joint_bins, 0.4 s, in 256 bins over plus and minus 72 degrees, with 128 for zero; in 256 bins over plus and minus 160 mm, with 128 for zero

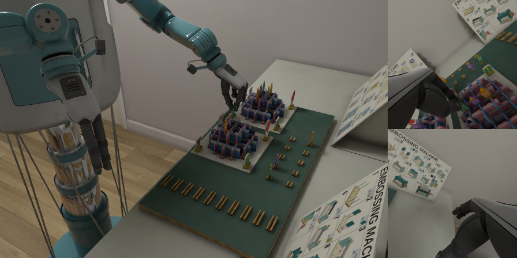R joints 93 12 -93 101 -127 87 -89, 473 19 329, 0 0 -100, 100 0 0, 96, tips 15 -12 123, 21 106 124, 4 106 125. L joints -47 31 34 129 20 -59 41, 239 496 150, 3 2 -100, -80 -60 -4, 0, tips 16 -40 124, 17 -53 126, 7 -45 63. Torso joints 458. Base. Camera 1008 -53 710, -73 38 -56, 48 88 -3

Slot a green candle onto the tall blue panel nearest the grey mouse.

128 128 128 128 128 128 128 255 128 128 128 128 128 128 128 128 128 127 126 128 127 127 134 126 0 128 126 127 129 131 126 128 128 128 128 128 128 128
